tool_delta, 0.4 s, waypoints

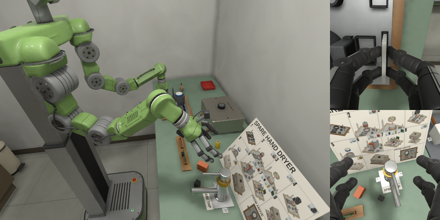R 136 490 451, 70 71 -9, -13 0 -99, 94, tips 19 -55 147, 18 55 147, -18 55 147, -18 -55 147. L -70 739 1195, 2 100 -1, -100 1 -7, 0, tips 19 7 146, 18 -10 146, -18 -9 146, -18 7 146. Base. Camera 807, -5 58 82, 100 8 0

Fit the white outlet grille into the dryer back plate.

R500500500501500499501t500500500i500500500m500500500 L500500510500500500499t500487493i500519490m500520490r500481490 B500500500
